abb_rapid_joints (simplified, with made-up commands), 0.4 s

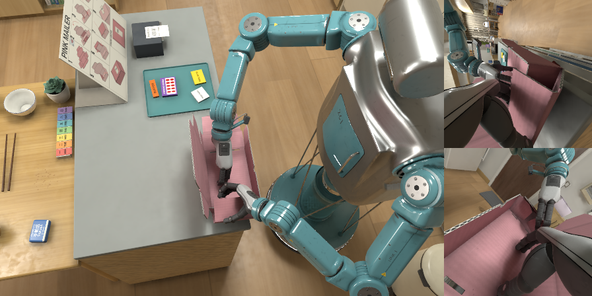R joints 82 29 -95 91 86 -41 -30, 494 -27 838, 13 -1 -99, 8 100 0, 77, tips 15 -1 124, 21 89 126, 4 94 125. L joints 32 37 -38 118 43 -55 -54, 507 118 883, 68 2 -73, -2 100 1, 66, tips 6 -2 123, 21 -85 125, 4 -81 125. Torso joints 285. Base. Camera 612 421 1907, -11 -44 -89, -98 18 4
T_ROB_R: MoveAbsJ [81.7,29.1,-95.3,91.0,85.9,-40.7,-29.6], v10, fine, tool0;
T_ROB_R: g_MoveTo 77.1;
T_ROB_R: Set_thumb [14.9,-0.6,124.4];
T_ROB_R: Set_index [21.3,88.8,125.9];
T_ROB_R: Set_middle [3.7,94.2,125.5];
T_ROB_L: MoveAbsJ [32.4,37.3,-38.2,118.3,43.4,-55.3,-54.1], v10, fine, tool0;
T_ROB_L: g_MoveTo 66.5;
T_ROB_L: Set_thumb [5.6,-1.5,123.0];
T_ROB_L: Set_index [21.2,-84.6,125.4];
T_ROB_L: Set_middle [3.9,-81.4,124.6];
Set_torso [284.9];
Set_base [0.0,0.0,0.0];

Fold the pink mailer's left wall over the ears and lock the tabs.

T_ROB_R: MoveAbsJ [81.6,27.8,-96.6,89.3,85.2,-42.2,-29.6], v30, fine, tool0;
T_ROB_R: g_MoveTo 76.6;
T_ROB_R: Set_thumb [15.4,-0.9,124.5];
T_ROB_R: Set_index [23.0,88.3,126.2];
T_ROB_L: MoveAbsJ [31.8,36.9,-39.4,115.8,44.6,-52.1,-56.9], v30, fine, tool0;
T_ROB_L: g_MoveTo 53.1;
T_ROB_L: Set_thumb [14.9,-15.1,123.8];
T_ROB_L: Set_index [21.3,-84.6,125.4];
T_ROB_L: Set_middle [3.9,-81.1,124.5];
Set_torso [283.7];
Set_base [-0.1,0.0,0.0];
